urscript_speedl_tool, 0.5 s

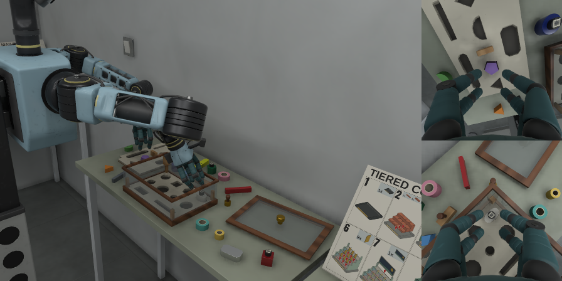R -21 615 1084, 47 88 -1, -2 0 -100, 26, tips 19 -21 131, 19 21 131, -19 21 131, -19 -22 131. L -242 623 1370, 0 100 0, 42 0 -91, 32, tips 19 24 131, 19 -24 131, -19 -24 131, -19 24 131. Base. Camera 704, 2 40 92, 100 -4 0

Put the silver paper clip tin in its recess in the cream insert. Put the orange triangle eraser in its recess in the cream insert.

speedl(in_tool([0.064, 0.053, -0.073, -0.04, -0.09, 0.10]), a=5) # right
rq_move(150) # right
set_thumb([0.000, -0.020, 0.000]) # right
set_index([0.000, 0.020, 0.000]) # right
set_middle([0.000, 0.020, 0.002]) # right
set_ring([0.000, -0.017, 0.000]) # right
speedl(in_tool([-0.155, 0.035, -0.018, 0.00, 0.00, -0.32]), a=5) # left
rq_move(187) # left
set_thumb([0.000, -0.001, 0.001]) # left
set_index([0.000, 0.003, 0.001]) # left
set_middle([0.000, 0.004, -0.001]) # left
set_ring([0.000, -0.002, 0.000]) # left
set_base([0.000, 0.000, 0.000])
